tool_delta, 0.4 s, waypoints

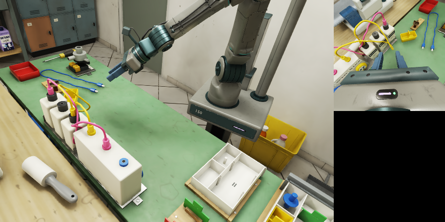R -162 428 730, -76 65 -8, -4 7 100, 35. Camera 1502, 6 62 78, 100 -9 0

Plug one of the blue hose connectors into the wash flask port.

R515612567488456530500
